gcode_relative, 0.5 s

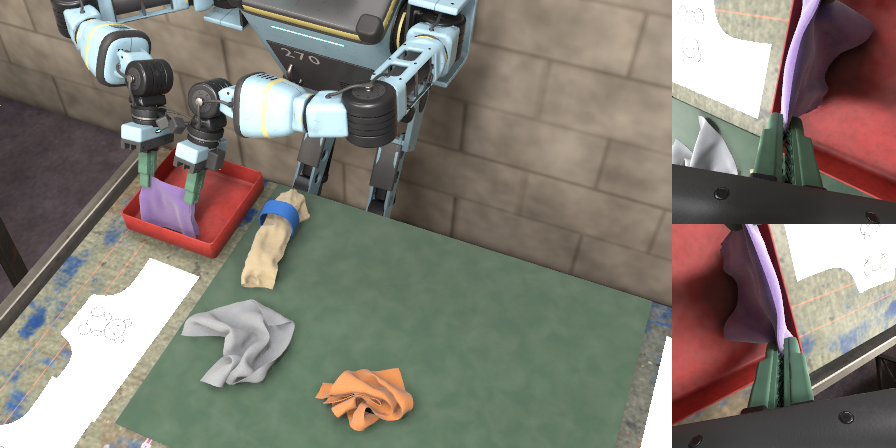R 545 -179 968, 48 9 -87, 88 -2 48, 3. L 545 -73 965, 48 -8 -87, -88 0 -48, 5. Base. Camera 1405 711 2158, -58 -31 -75, -44 90 -3

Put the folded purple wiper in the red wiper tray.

T1 G91 G1 X-19.9 Y0.2 Z-18.7 A-0.2 B-0.4 C0.1 S0.0
T2 G91 G1 X-20.0 Y1.2 Z-18.1 A0.0 B-0.5 C0.1 S6.8
